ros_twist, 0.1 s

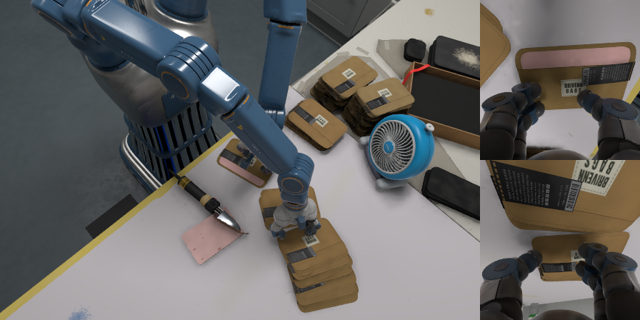R 703 -71 806, 36 -12 -92, 46 88 7, 45, tips 0 -34 116, 15 32 117, -15 33 117. L 485 8 798, -1 0 -100, -97 -26 1, 44, tips 0 34 115, 15 -33 117, -15 -33 117. Camera 705 -346 1626, -27 34 -90, 69 72 6

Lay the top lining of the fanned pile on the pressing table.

right_twist: {linear: {x: 0.001, y: -0.001, z: -0.008}, angular: {x: 0.00, y: 0.00, z: 0.00}}
right_gripper: {position: 0.045}
right_thumb: {thumb_x: 0.000, thumb_y: 0.000, thumb_z: 0.000}
right_index: {index_x: 0.000, index_y: 0.000, index_z: 0.000}
right_middle: {middle_x: 0.000, middle_y: 0.000, middle_z: 0.000}
left_twist: {linear: {x: 0.002, y: -0.001, z: -0.035}, angular: {x: 0.00, y: 0.03, z: 0.00}}
left_gripper: {position: 0.044}
left_thumb: {thumb_x: 0.000, thumb_y: 0.000, thumb_z: 0.000}
left_index: {index_x: 0.000, index_y: 0.000, index_z: 0.000}
left_middle: {middle_x: 0.000, middle_y: 0.000, middle_z: 0.000}
